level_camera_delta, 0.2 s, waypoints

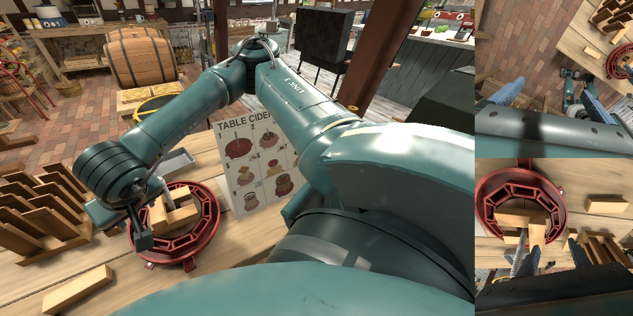R -221 362 216, -31 91 27, -66 0 -75, 54. L -471 62 -131, 0 100 0, 70 0 72, 110. Base. Head -46 43. Camera 528, 0 68 73, 100 0 0

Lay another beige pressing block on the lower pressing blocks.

R472504477494466492500 L500500500 B500500500
